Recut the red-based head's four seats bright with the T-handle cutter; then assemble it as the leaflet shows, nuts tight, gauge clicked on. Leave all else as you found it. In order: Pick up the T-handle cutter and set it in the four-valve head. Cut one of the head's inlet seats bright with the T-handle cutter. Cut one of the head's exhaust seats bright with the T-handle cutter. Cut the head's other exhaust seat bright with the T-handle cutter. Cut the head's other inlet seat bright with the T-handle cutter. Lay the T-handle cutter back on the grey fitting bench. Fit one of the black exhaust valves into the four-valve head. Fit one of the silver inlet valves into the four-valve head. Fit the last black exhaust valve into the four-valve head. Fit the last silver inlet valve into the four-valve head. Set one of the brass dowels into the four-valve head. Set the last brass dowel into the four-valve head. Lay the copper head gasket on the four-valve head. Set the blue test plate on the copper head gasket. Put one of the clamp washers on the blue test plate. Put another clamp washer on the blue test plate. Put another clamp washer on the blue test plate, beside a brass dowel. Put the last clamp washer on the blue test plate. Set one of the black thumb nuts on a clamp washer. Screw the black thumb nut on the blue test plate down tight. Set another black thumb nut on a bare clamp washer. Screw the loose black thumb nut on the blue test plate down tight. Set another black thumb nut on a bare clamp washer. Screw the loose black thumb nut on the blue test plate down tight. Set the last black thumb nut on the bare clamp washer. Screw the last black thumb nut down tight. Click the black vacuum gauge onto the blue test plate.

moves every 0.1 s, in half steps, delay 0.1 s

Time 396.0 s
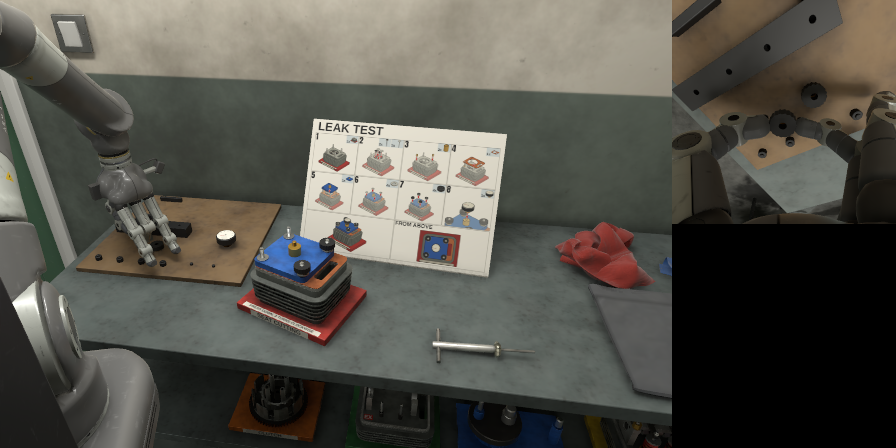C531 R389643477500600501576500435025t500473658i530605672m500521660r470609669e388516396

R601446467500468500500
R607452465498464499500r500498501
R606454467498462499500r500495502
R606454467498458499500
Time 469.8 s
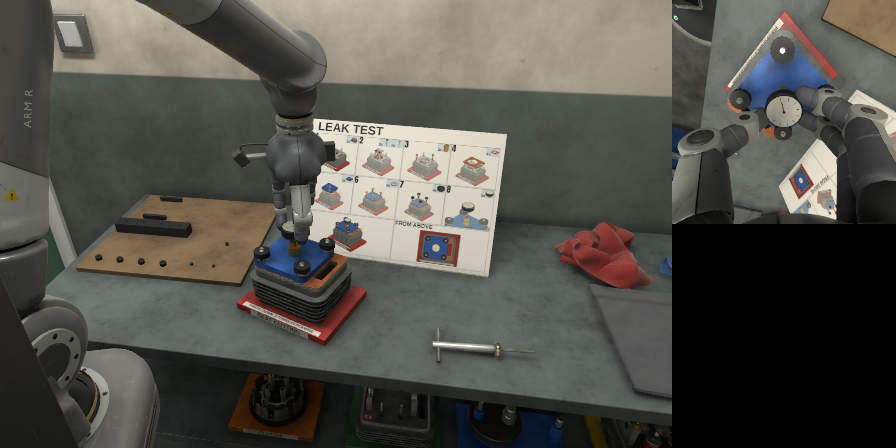C531 R482613435500600499483500599032t500471675i530521677m500526678r470598675e430496367

R500512500
hold
hold
hold
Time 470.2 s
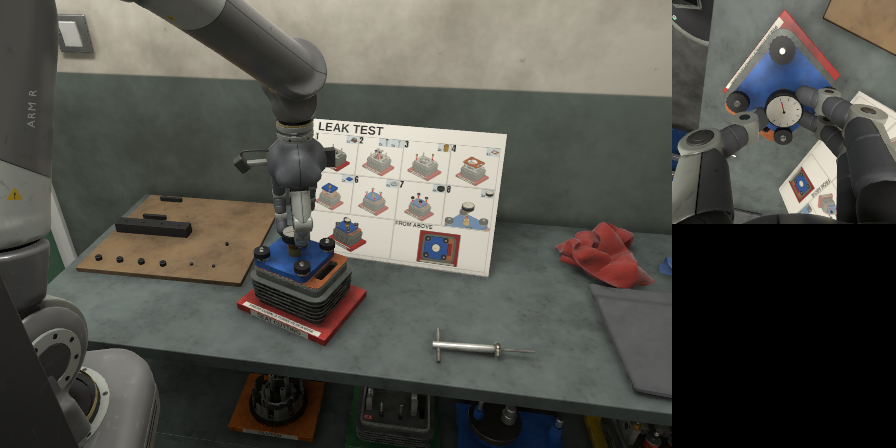C531 R482615435500600500483500599032t500471675i530521677m500526678r470596676e430496367

R500506500
R500512500
R500514500
R500518500
R498520499
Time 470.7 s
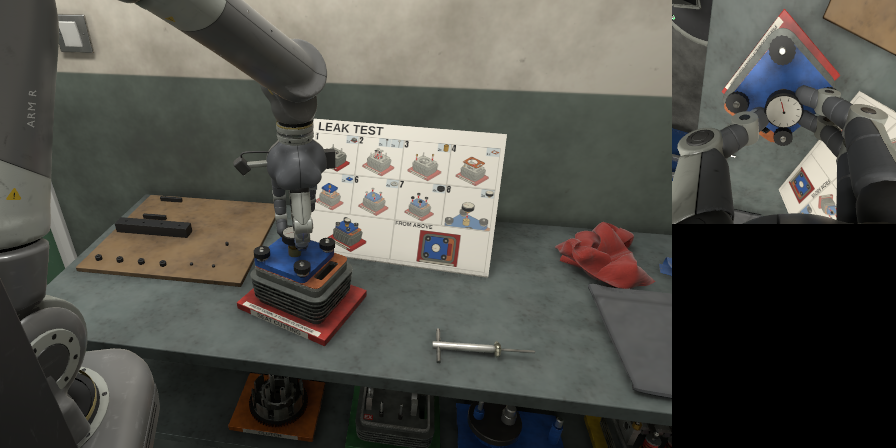C531 R482615435500600500483500599032t500471675i530521677m500526677r470596676e431497368

R497520501
hold
hold
R499512502
R499504502
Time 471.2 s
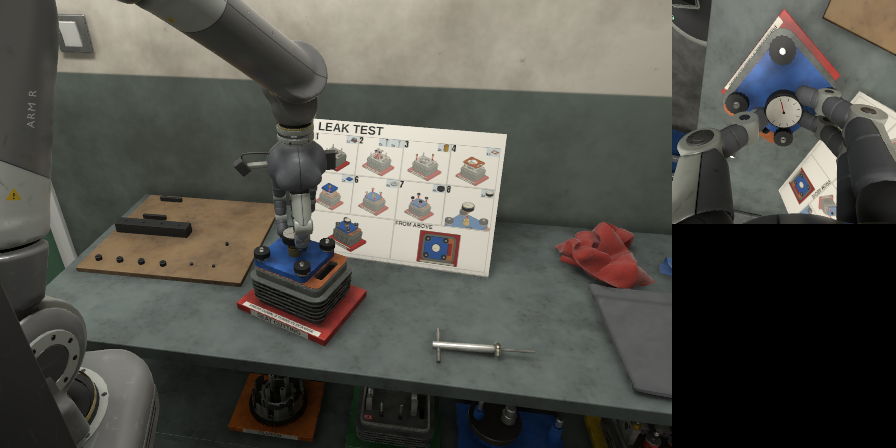C531 R482616435499600500483500599031t500471675i530521677m500526677r470596676e431497368

R499498502
R497492501
R497490501
hold
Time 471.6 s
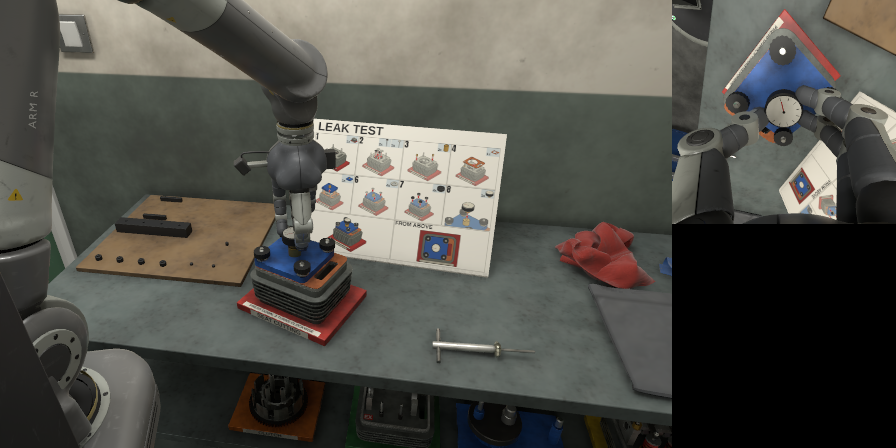C531 R482615435500600500483500599032t500471675i530521677m500526678r470596676e430497367

hold
R499496502t500520493i500485495m500484495
R499500502t500501500i500499500m500499500
Rt500499500i500501500m500501500
Rt500498500i500503500m500503500
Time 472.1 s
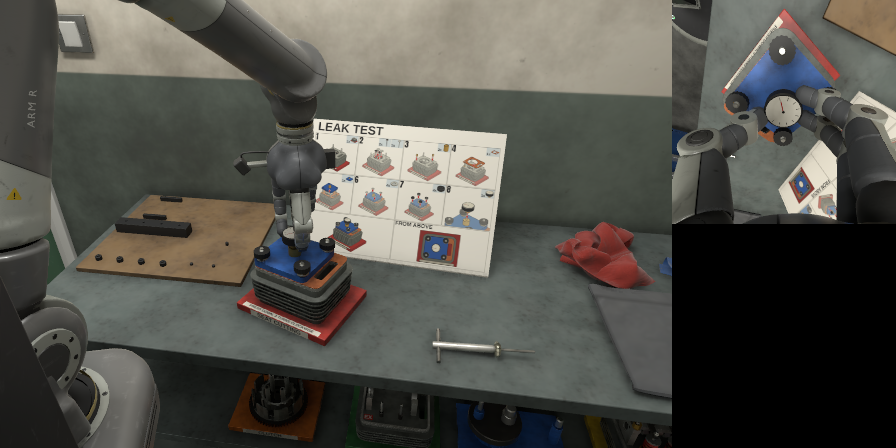C531 R482615435500600500483500599035t500468676i530522678m500527678r470596676e430496367

Rt500498500i500504500m500504500
R498498499t500493500i500513500m500509500r500508496
R498486499t500482500i500522500m500516500r500517491
R500470500t500476500i500524500m500519500r500517490
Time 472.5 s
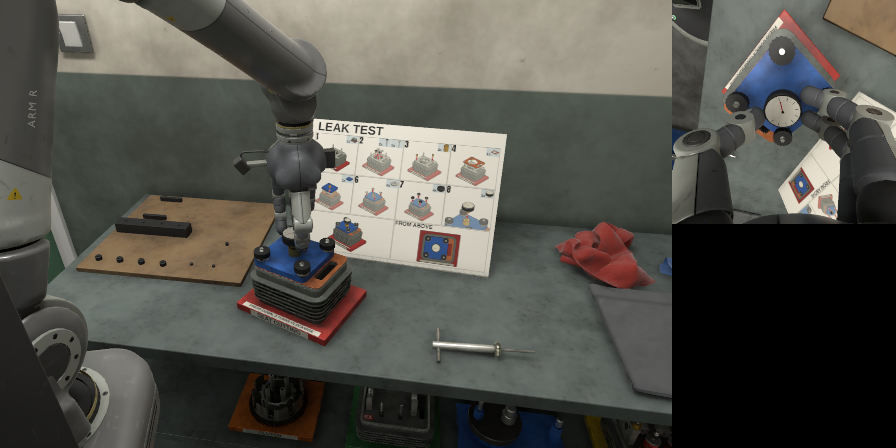C531 R482615435500600500483500599046t500464676i530530678m500533678r470600674e430496367

R501440498t500485500m500515500r500516489
R497414492t500493500r500513490
R483404474r500510492
R468408455r500506495
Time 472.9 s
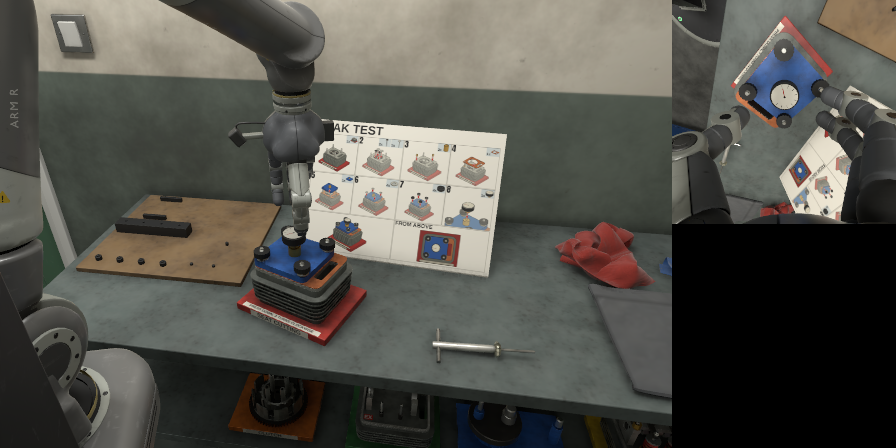C531 R480597433500600500483500599080t500447676i530550678m500550678r470621660e426493358

R456428433r500503497
R447446418
R443460417
R448466425r500501499
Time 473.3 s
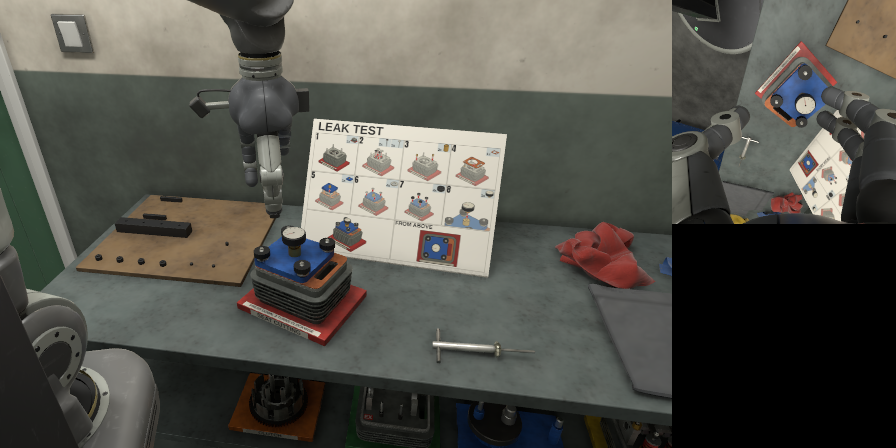C531 R470584417500600501483499599080t500447676i530550678m500550678r470624657e418490335

R464476445
R477486465
R489496485
hold
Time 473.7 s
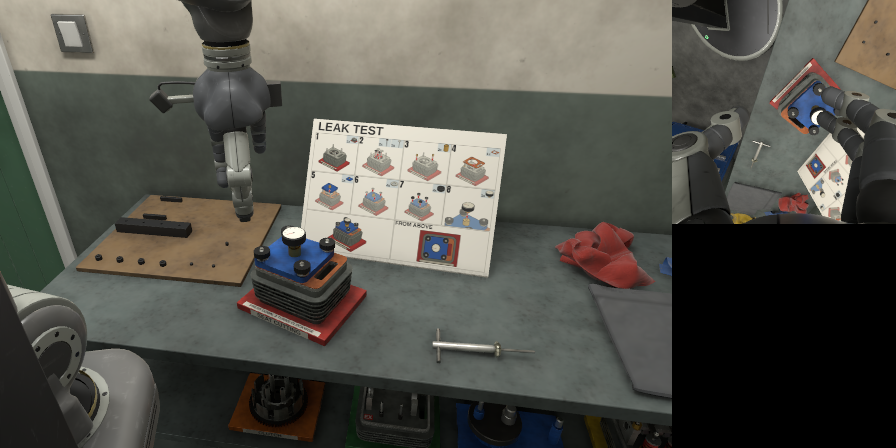C531 R464580408500600500483500599080t500447676i530550678m500550678r470624657e415491325

hold
hold
hold
hold
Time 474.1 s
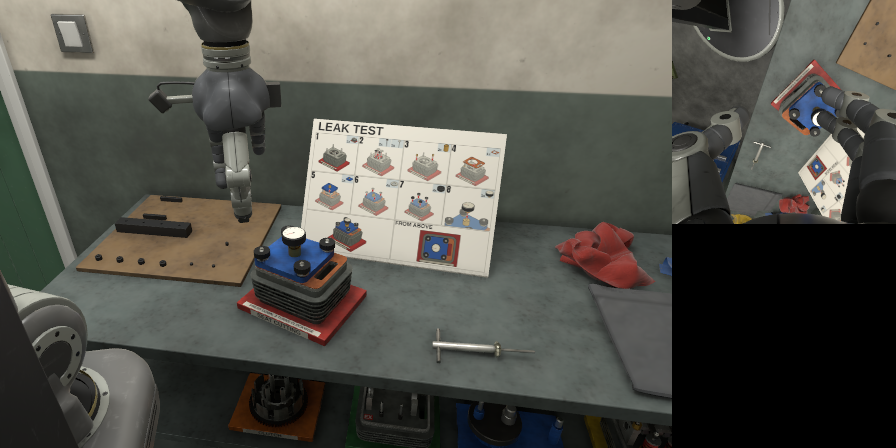C531 R464580408500600500483500599080t500447676i530550678m500550678r470624657e415491325

hold
hold
hold
hold
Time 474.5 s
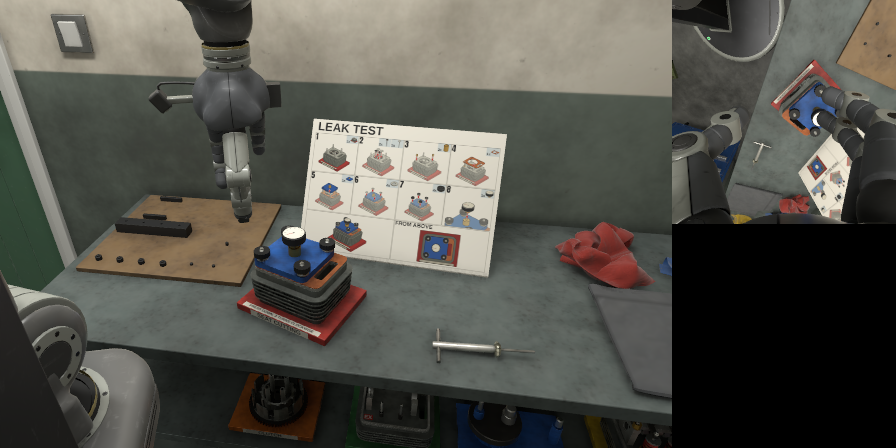C531 R464580408500600500483500599080t500447676i530550678m500550678r470624657e415491325

hold
hold
hold
hold
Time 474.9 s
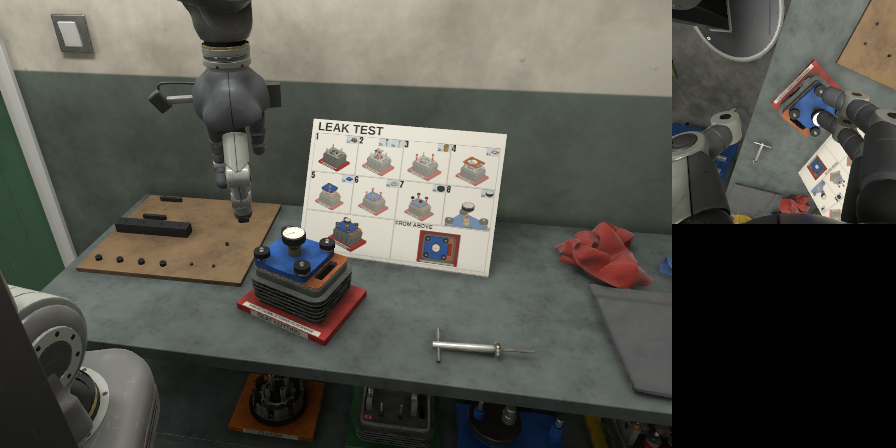C531 R464580408500600500483500599080t500447676i530550678m500550678r470624657e415491325

done
